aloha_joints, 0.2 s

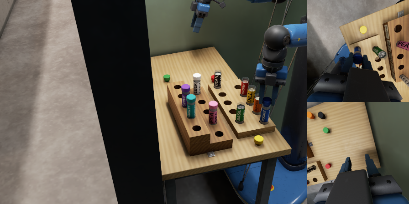R joints 9 -23 136 0 -96 0, 342 -255 174, 29 -4 -96, -15 -99 0, 44. L joints 19 -26 131 -4 -99 38, 274 299 127, 7 10 -99, 85 -53 0, 29. Torso joints 843. Base. Camera 808 1117 832, -14 -79 -60, -97 23 -8
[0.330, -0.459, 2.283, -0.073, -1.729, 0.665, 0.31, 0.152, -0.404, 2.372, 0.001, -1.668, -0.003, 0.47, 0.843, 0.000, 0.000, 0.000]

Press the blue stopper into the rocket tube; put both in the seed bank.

[0.330, -0.463, 2.252, -0.073, -1.694, 0.668, 0.22, 0.152, -0.404, 2.372, 0.001, -1.668, -0.003, 0.47, 0.843, 0.000, 0.000, 0.000]
